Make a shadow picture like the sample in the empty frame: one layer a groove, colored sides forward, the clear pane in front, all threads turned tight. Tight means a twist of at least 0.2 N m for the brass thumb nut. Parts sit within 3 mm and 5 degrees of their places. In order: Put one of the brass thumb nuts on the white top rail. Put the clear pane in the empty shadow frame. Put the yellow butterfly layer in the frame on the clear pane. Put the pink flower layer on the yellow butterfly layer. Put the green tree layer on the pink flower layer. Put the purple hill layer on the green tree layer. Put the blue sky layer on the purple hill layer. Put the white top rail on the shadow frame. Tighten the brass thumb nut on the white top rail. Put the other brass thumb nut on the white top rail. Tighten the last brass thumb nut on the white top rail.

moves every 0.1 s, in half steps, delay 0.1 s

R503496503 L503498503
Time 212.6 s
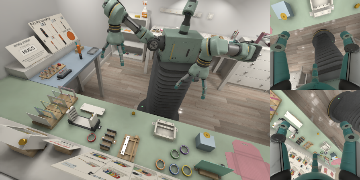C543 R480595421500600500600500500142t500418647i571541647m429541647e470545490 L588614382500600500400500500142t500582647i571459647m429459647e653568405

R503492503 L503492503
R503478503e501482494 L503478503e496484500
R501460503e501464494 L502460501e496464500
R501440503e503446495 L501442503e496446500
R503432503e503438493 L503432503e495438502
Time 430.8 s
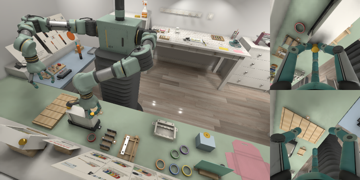C543 R364639408498600497530504595085t500449647i544525647m457525646e341574476 L451652359500600501420500560018t500517646i513491646m485492646e515572380

Lt499476486
Lt499477487i479525480m532510479
Lt499488495i488511493m516505492
Lt500501500i500500501m500500501
Lt500502500i501499500m499499500
Lt500503500i503499500m498498500
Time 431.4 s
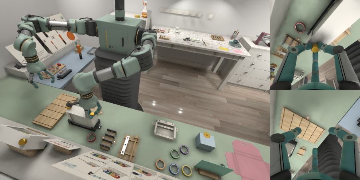C543 R364639408498600496530504595085t500449647i544525647m457525646e341574476 L451652359500600500420500560022t500520647i514489647m483492647e515572380

L503498503t500503499i504499499m498498499
Lt500508500i510496500m493495500
Lt500516500i516493500m486491500
Lt500520500i519490500m482489500
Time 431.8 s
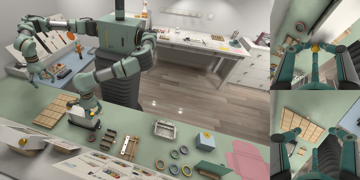C543 R364639408498600497530504595085t500449647i544525647m457525646e341574476 L451652359500600501420500560038t500528647i522486646m477487646e515572380

Lt500515500m486491500
hold
hold
hold
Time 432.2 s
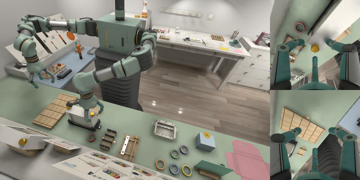C543 R364639408498600497530504595085t500449647i544525647m457525646e341574476 L451652359500600500420500560069t500543647i536478646m463479646e515572380

L504484502
L504462502
L522442504
L551428508
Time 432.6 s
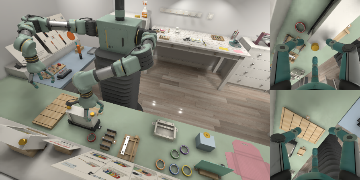C543 R364639408498600497530504595085t500449647i544525647m457525646e341574476 L451648359500600500420500560069t500543647i537478646m463479646e516569380

L588432514
L616442521
L633454522
L641462523
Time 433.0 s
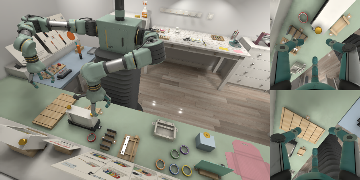C543 R364639408498600496530504595085t500449647i544525647m457525646e341574476 L467638361500600500420500560069t500543647i537478646m463479646e533561380

L639464524
L632466524
L616468521
L594476517
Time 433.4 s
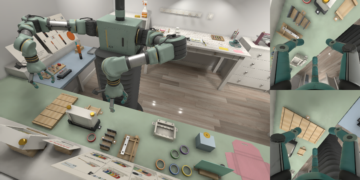C543 R364639408498600496530504595085t500449647i544525647m457525646e341574476 L488633365500600500420500560069t500543647i537478646m463479646e554557384

L563484512
hold
L514494504
hold
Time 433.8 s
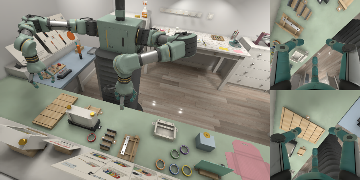C543 R365639408498600497530504595085t500449647i544525647m457525646e341574476 L496631366500600500420500560069t500543647i537478646m463479646e561556387

hold
hold
hold
hold
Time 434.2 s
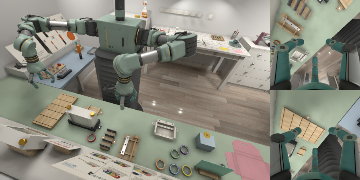C543 R364639408498600497530504595085t500449647i544525647m457525646e341574476 L496631366500600500420500560069t500543647i537478646m463479646e561556387

hold
hold
hold
hold
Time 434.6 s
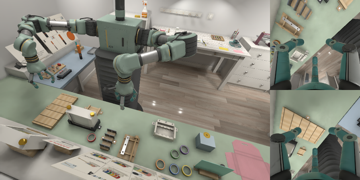C543 R364639408498600497530504595085t500449647i544525647m457525646e341574476 L496631366500600500420500560069t500543647i537478646m463479646e561556387

done
